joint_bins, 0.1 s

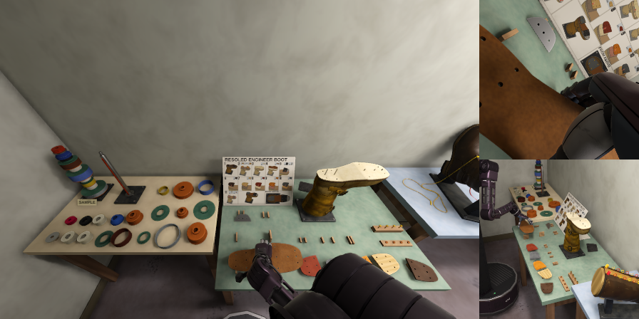R joints -26 13 -11 113 -31 -70 48, 276 -242 92, -14 -24 -96, 87 -50 0, 81, tips 13 -14 102, 18 92 103, 3 91 104, -10 94 100, -24 86 87. Torso joints 771. Base. Camera 123 -44 821, 66 -38 -65, -50 -87 0

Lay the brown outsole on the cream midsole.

124 136 139 138 141 126 121 248 128 128 128 128 128 128 128 128 128 128 128 128 128 128 128 128 128 128 128
